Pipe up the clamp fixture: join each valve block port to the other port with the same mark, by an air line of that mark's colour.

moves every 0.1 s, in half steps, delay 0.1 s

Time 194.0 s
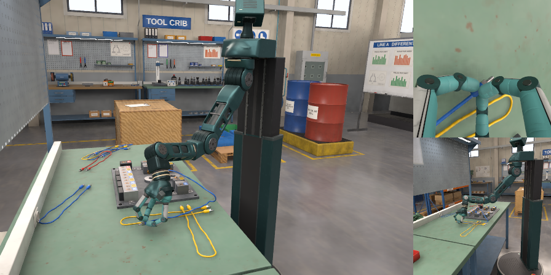C514 R452631486461587469412475542004t500486636i503502629m488507637e500581563

R470434566498526474500m512492490
R464452579498534468500m511492490
R462472582497538465500i502501504m511492489
R465484581497538463500m511492490
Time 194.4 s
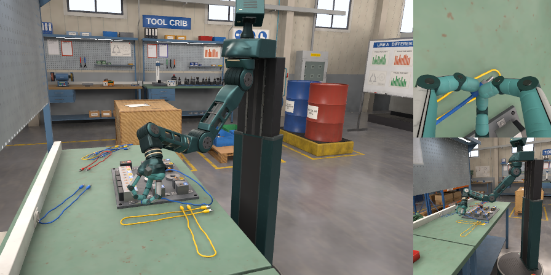C514 R446618499471592475419490558005t500486636i504502629m488507637e494581567

R466490577497538463500i503501505m511492490
R467492575499540466500m511491490
R467494575499540466500m511491490
R467494575497540465500m511491489
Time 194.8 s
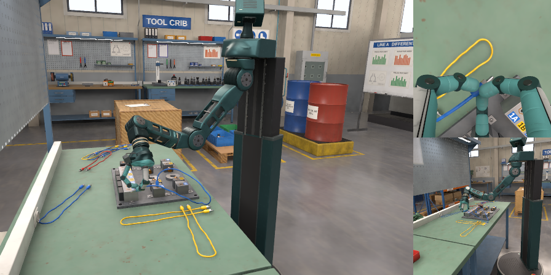C514 R439615516490597479440511579005t500486636i504502630m488507637e487581576

R466494577497540465500m510491489
R466492577497538465500t500508494m510491490
R468492578496538467500i503501505m510491490
R468494578498540468500i503501505m510491490
